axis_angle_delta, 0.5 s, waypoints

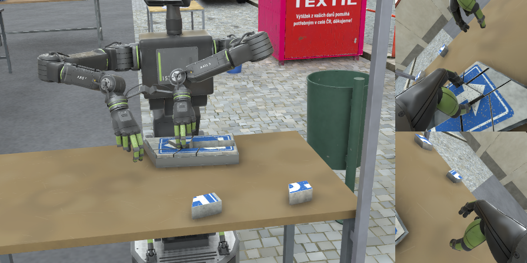R 551 -194 100, -1 -1 -100, 94 33 -1, 66, tips 15 6 125, 24 87 126, 7 87 126, -10 40 66, -21 40 59. L 395 -27 61, 1 4 -100, -100 10 -1, 46, tips 15 -16 125, 24 -77 125, 7 -77 125, -10 -43 56, -22 -42 51. Base. Camera 1963 -162 705, -93 11 -36, 14 99 -3

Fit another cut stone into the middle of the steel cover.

right position: 0.0 0.0 0.0; gripper: 6.6; thumb: 0.0 0.0 0.0; index: 0.0 0.0 0.0; middle: 0.0 0.0 0.0; ring: 0.0 0.0 0.0; little: -0.1 0.0 0.0
left position: 0.0 0.2 0.1; gripper: 3.3; thumb: 0.0 -0.3 -0.1; index: 0.0 0.1 -0.1; middle: 0.0 0.1 -0.1; ring: 0.0 0.0 0.0; little: 0.0 0.0 0.0
base: 0.0 0.0 0.0
